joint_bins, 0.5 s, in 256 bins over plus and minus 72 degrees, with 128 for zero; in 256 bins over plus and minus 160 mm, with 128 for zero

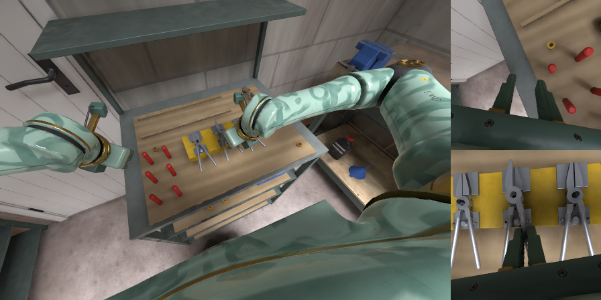R joints 89 51 -95 136 77 -94 105, 435 -161 78, 45 10 -89, 22 -97 0, 7. L joints 109 44 -108 131 85 -94 85, 473 168 121, 50 3 -87, -51 -80 -32, 30. Torso joints 280. Base. Camera 156 -26 482, 52 -20 -83, -36 -93 0

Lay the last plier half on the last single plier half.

126 128 127 128 124 129 128 0 128 128 128 128 128 128 128 70 128 128 128 128
